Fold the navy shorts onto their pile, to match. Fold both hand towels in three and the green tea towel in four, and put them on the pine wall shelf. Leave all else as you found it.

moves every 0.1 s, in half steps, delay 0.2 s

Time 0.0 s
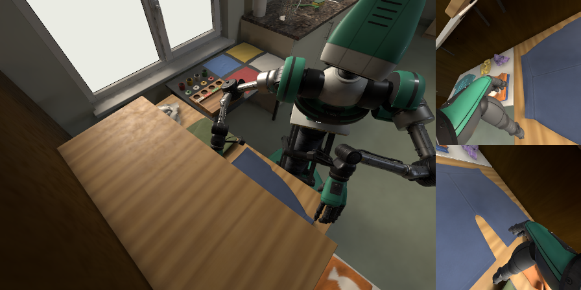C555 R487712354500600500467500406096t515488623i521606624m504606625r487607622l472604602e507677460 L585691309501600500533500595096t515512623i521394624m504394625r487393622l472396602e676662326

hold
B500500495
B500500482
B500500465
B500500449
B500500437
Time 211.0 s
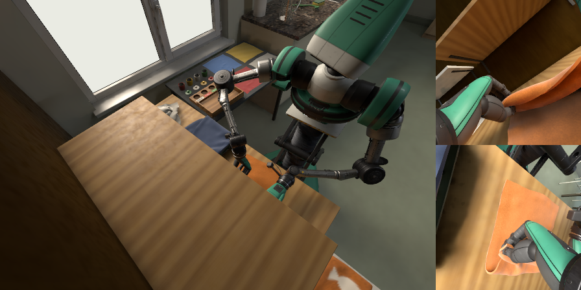C555 R507731360455574451577561521000t515541625i521549625m505551625r488547622l472549610e498659455 L536728318449567446546574549003t515464625i521444626m504448626r487444622l472440609e657709352

L505500504t500493499i500506499m500505499r500505500l500506500
L505498504500498500500t500491499i500507498r500505500l500506500
Lt502478492i499511496m501508496r500505500l500506500
Lt504462482i498519491m502512493
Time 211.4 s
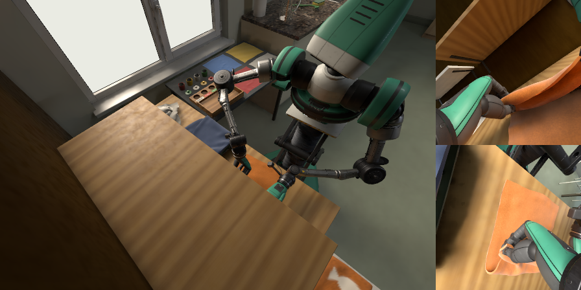C555 R507731360455574451577561521000t515541625i521549625m505551625r488547622l472549610e498659455 L537728319450567445545574549000t515464626i521448626m503450627r487450622l472447610e658709353

Lt507451469i497527486m502516490
Lt507452470
hold
hold
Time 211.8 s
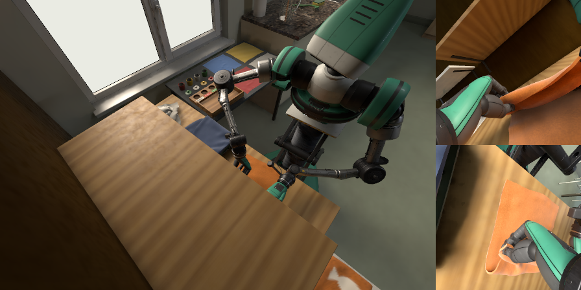C555 R507731360455574451577561521000t515541625i521549625m505551625r488547622l472549610e498659455 L537728319450567445545574549000t515461625i521448626m503451626r487453622l472451609e658709353

hold
R498494499 L500496500
R497486497499500502500 L500490500
R494478493497500503500 L500484500
R493472491497500503500e496484499 L498480499503502499500
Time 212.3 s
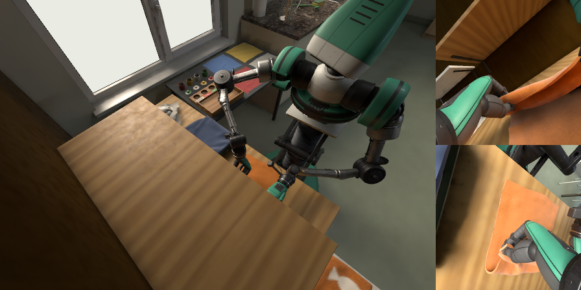C555 R507729359454574451576561520000t515541625i521549625m505551625r488547622l472549610e498659455 L537726319450567445545574549000t516461625i521448626m504451626r487453622l472451609e658709353

R490466488496500505500 L497476497
R489462483496500505500 L496472494e495492485
R488462481493500506500 L495472492501500498500
R486464480493500506500 L495472492501500496500
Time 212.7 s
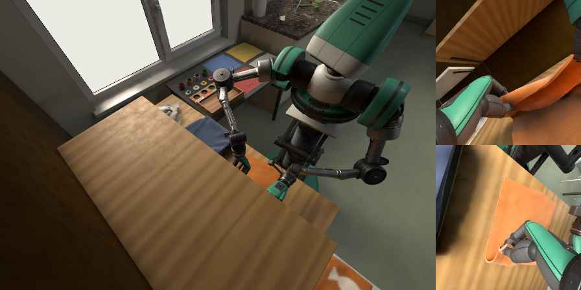C555 R505723357452571449575564519000t515541625i521549625m505551625r488547622l472549610e497656454 L537722318450568446546574550000t516461625i521448626m504451626r487453622l472451609e658709351

R486468480493500506500 L495476492503500497500
R483470477494500504500 L493474491503500497500
R481472476493500506500 L492476488
R481474476493500506500 L490476488503500497500
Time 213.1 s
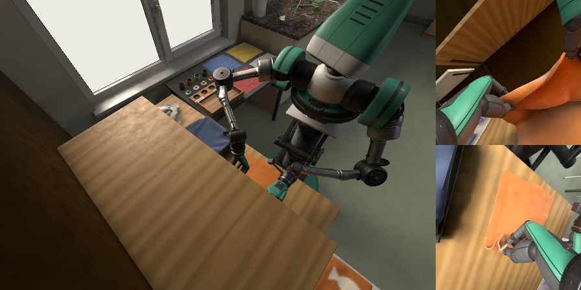C555 R502716352449567446572567516000t515542625i521549625m505551625r488547622l472549610e497654453 L536717316451570447547572551000t516461625i521448626m504451626r487453622l472451609e656707349

R482476474493500506500 L489478483503500497500
R479476471493500506500 L487478482503500497500
R478478468493500506500i496474486 L485480477503500497500
R476480467493500506500 L483478477503500497500
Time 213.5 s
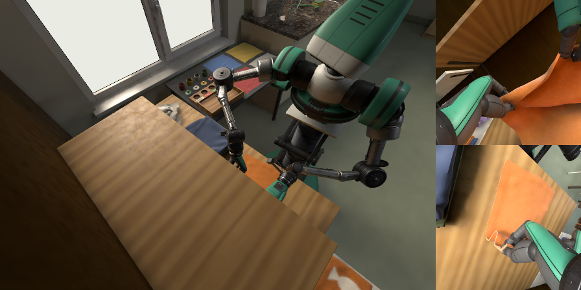C555 R498711347447562443569571513000t515542624i521549625m505551625r488547622l472549610e497653450 L533713313453572449549570553000t516461625i521448626m504451626r487453622l472451609e653706346

R477484470493500506500 L485482477
R479486475493500506500 L488486481503500499500
R484490479 L489488485
R490492486497500503500 L491490490501500498500
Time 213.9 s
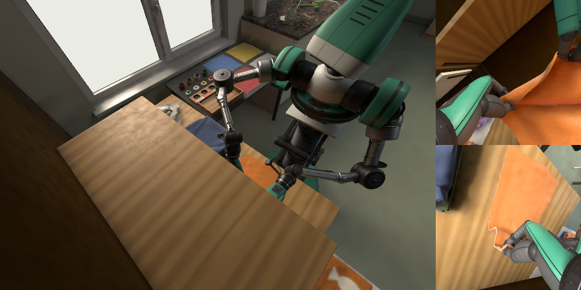C555 R493707341444558440566574509000t515542625i522549625m505551625r488547622l472549610e498653447 L530710309454573450550568554000t516461625i521448626m504451626r487453622l472451609e649704344

R494496493 L496496494501500498500
hold
hold
hold
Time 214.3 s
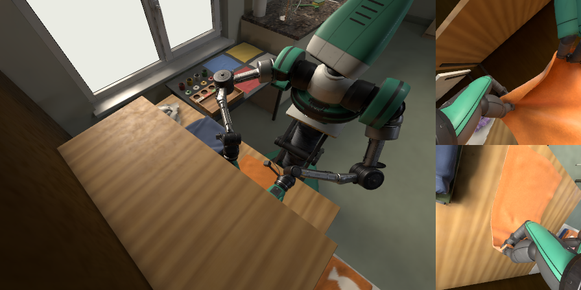C555 R491706339443556439566575508000t515542625i522549625m505551625r488547622l472549610e498653445 L529709307455574451551567554000t516461625i521448626m504451626r487453622l472451609e648703343

hold
hold
hold
hold
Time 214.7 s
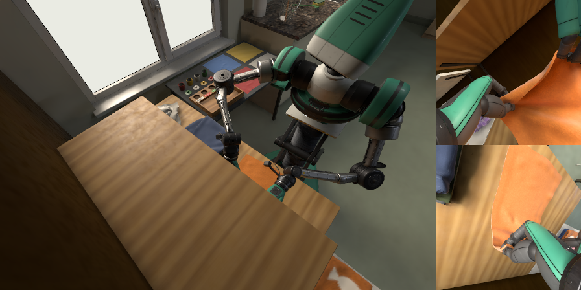C555 R491706339443556439565575508000t515542625i522549625m505551625r488547622l472549610e498653445 L529709307454574451550567554000t516461625i521448626m504451626r487453622l472451609e648703343

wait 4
R495502492 L496506494e498494493
R487508482499500502500 L490514486
R479514471 L483524477
R477516466497500503500 L480530473499500502500
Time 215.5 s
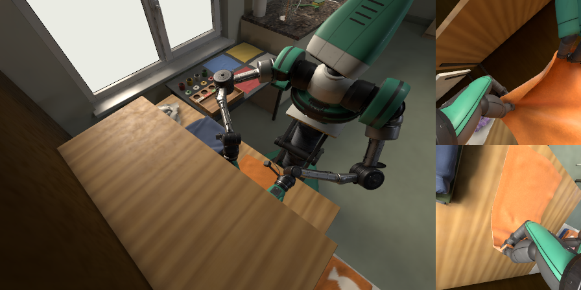C555 R491707338443556439565575508000t515542625i522549625m505551625r488547622l472549610e498653444 L528709306454574451550567554000t516461625i521448626m504451626r487453622l472451609e647702342

R475516465495498502500e508504473 L480534469
R477518470494498504500 L481534471497500503500
R482514478494500504500 L487530478
R490514488496500505500 L492526486
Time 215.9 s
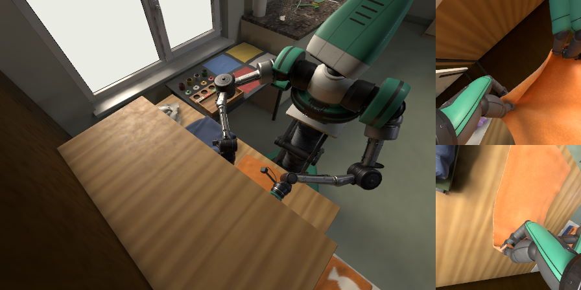C555 R485710330443553438564577507000t515542624i522549625m505551625r488547622l472549610e500655438 L524717300454573450550568554000t516461625i521448626m504451626r487453622l472451609e644702343

R497506497 L498516495499500502500
R506502507501500498500 L503510503499500504500
R517496523503500497500 L512506513497500503500
R527496536506500496500 L518504522497500503500
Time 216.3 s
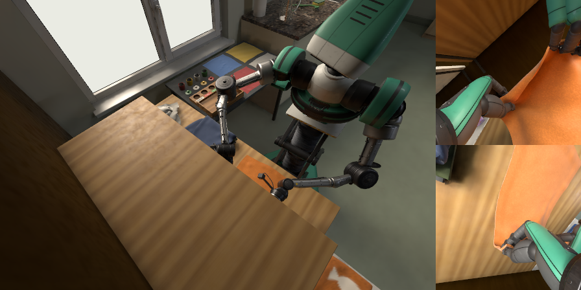C555 R484712329442551437562578506000t515542624i522549625m505551625r488547622l472549610e500656437 L523721298453572449549569553000t516461625i521448626m504451626r487453622l472451609e643703345

R533496544506500496500 L522504525
R534498545507500494500 L524504528497500501500
R533500544507500492500 L522506525497500501500
R530502539507500492500 L521508525497500503500e524508505
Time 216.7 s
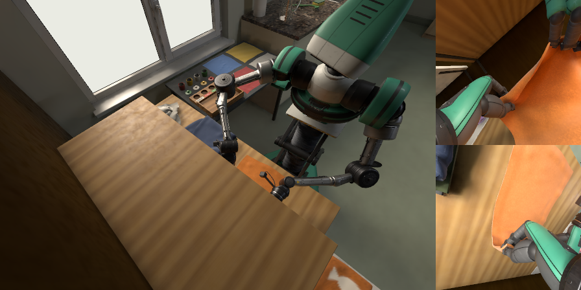C555 R489712336443555439565576508000t515542624i522549625m505551625r488547622l472549610e499655444 L526721302452570448548571552000t516461625i521447626m504451626r487453622l472451609e647706347

R527506536507500492500e494494521 L519508522
R525512535509500493500 L519510524497500501500
R525516535509500493500 L518510522497500501500
R525522535509500493500 L518510522
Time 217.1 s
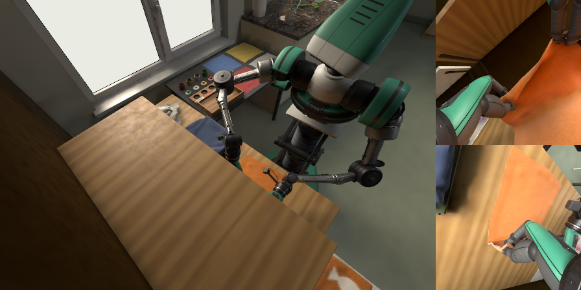C555 R496714345447562442569571513000t515542625i522549625m505551625r488547622l472549610e497654448 L531723308450569447546573550000t516460625i521447626m504451626r487453622l472451609e652707348

R524524533507500492500 L518510522499500502500
R523524530507500492500 L515512523497500501500
R519524529507500492500 L516514521
R520528527507500494500 L514514520
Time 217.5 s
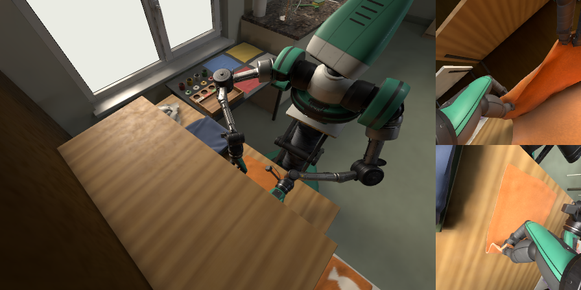C555 R501718351450567445572568516000t515541625i522549625m505551625r488547622l472549610e497656452 L534725312450568446546574550000t516460625i521447626m504451626r487453622l472451609e655709351

R520532527507500494500 L514514520
R519532524507500494500 L514514520
R516530521507500494500 L513514518
R513528518 L510514514
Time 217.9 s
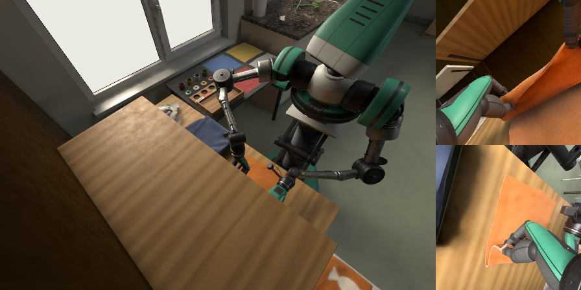C555 R505724356453571448575564519000t515541625i522549625m505551625r488547622l472549610e497658454 L537728316450567445546574549000t516460625i521447626m504451626r487453622l472451609e658710353

R510524514503500497500 L507510509
R507518511 L506508507
hold
L501500503
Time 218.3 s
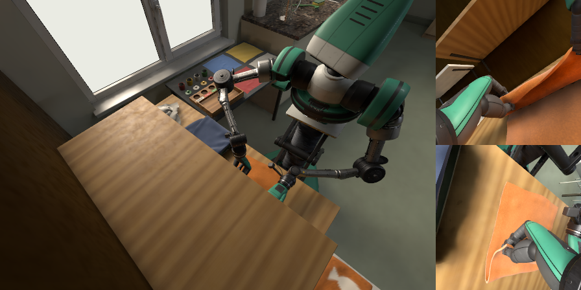C555 R507730360455574451577561521000t515541625i522549625m505551625r488547622l472549610e498659455 L539731319450567446546574549000t516460625i521447626m504451626r487453622l472451609e660711355

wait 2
Lt506454472l500499500
L499498497t504468483i498516492m501505495r499493501l498494501
L499496497t501497496i499493500m500487500r499483501l498482501
L497494497t500518499i500484499m500478499r500475501l499476500
